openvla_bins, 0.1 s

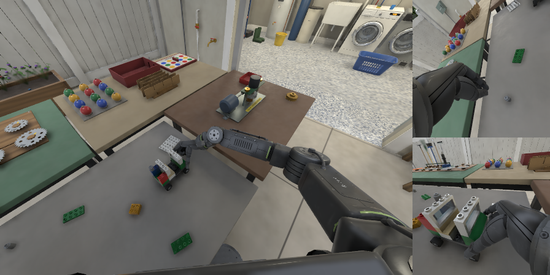R -116 95 626, -46 87 18, -75 -49 44, 61, tips 12 -10 103, 12 89 104, 5 37 62, -8 34 55, -18 33 50. L -631 263 376, -1 65 76, -10 75 -65, 0, tips 13 -35 104, 20 -43 105, 5 -42 105, -8 -35 50, -18 -33 46. Base. Head -4 49. Camera 1348, 0 -66 -75

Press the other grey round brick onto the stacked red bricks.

132 120 125 128 128 128 192 128 128 128 128 128 128 128 128 128 128 128 128 128 128 128 128 128 128 128 128 128 0 128 128 128 128 128 128 128 128 128 128 128 128 128 128 128 128 128 128 128 128
